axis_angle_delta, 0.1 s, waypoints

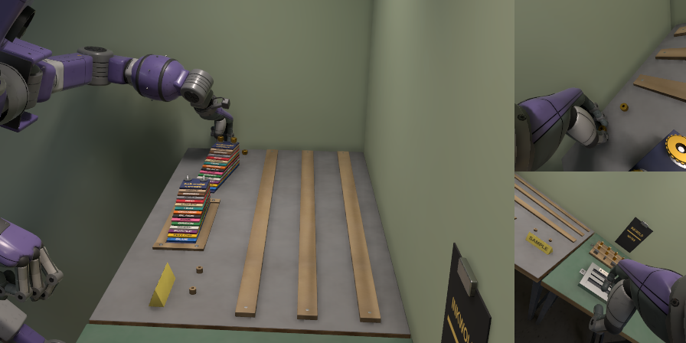R 348 -432 123, 0 0 -100, 100 0 0, 16, tips 17 25 107, 17 69 108, 6 44 74, -10 40 66. L 483 535 15, 0 0 -100, -34 -94 0, 7, tips 15 -35 124, 24 -57 126, 7 -58 125, -10 -40 63. Base. Camera 706 -1086 558, -7 93 -35, 100 8 0

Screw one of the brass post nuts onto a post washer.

right position: 0.1 0.0 0.0; rotation: 0.92 0.39 0.06 0.4; gripper: 1.6; thumb: 0.0 0.0 0.0; index: 0.0 -0.1 0.0; middle: 0.0 0.0 -0.1; ring: 0.0 0.0 0.0
left position: 0.0 0.0 0.2; rotation: 0.59 -0.18 -0.79 0.4; gripper: 0.0; thumb: 0.1 -1.1 -0.4; index: -0.1 0.6 -0.2; middle: 0.0 0.5 -0.2; ring: 0.0 0.0 -0.2
base: 0.1 0.0 0.0
